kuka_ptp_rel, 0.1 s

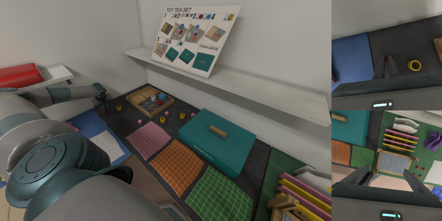R joints 140 62 -110 125 -57 98 -118, 410 -322 1147, 0 0 -100, 0 -100 0, 128. L joints 98 101 -119 92 -119 63 83, 347 850 793, 7 42 -91, 99 -17 0, 13. Torso joints 658. Base. Head 38 42. Camera 119 53 1390, 58 46 -67, 62 -79 0

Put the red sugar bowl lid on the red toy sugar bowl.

L: PTP_REL {A1 0.17, A2 0.50, A3 1.92, A4 0.69, A5 0.25, A6 1.89, A7 -1.10}
L: GRIP(10.0)
